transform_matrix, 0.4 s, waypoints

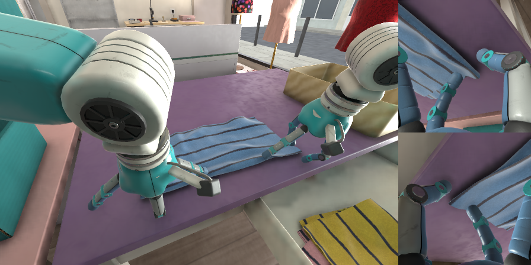R 393 -320 830, 27 3 -96, 96 11 27, 29, tips 0 -30 125, 94 0 111, 0 13 123, -94 0 111. L 362 3 832, 28 3 -96, -95 -11 -28, 27, tips 0 28 125, 92 0 112, 0 -13 123, -93 0 111. Base. Head -15 36. Camera 161 -23 1090, 78 -21 -59, -26 -97 0
right matrix: -0.115 0.956 0.271 0.393 0.993 0.110 0.034 -0.320 0.003 0.273 -0.962 0.830; gripper: 0.029; thumb: 0.000 -0.030 0.125; index: 0.094 0.000 0.111; middle: 0.000 0.013 0.123; ring: -0.094 0.000 0.111
left matrix: 0.112 -0.953 0.281 0.362 -0.994 -0.108 0.032 0.003 0.000 -0.283 -0.959 0.832; gripper: 0.027; thumb: 0.000 0.028 0.125; index: 0.092 0.000 0.112; middle: 0.000 -0.013 0.123; ring: -0.093 0.000 0.111
base: 0.000 0.000 0.000
head: -0.264 0.628

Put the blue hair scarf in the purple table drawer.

right matrix: -0.115 0.984 0.134 0.375 0.993 0.113 0.022 -0.323 0.007 0.135 -0.991 0.861; gripper: 0.031; thumb: 0.000 -0.031 0.123; index: 0.095 0.000 0.109; ring: -0.096 0.000 0.109
left matrix: 0.113 -0.982 0.152 0.344 -0.994 -0.112 0.017 0.000 0.000 -0.153 -0.988 0.861; gripper: 0.031; thumb: 0.000 0.032 0.123; index: 0.094 0.000 0.110
head: -0.265 0.631
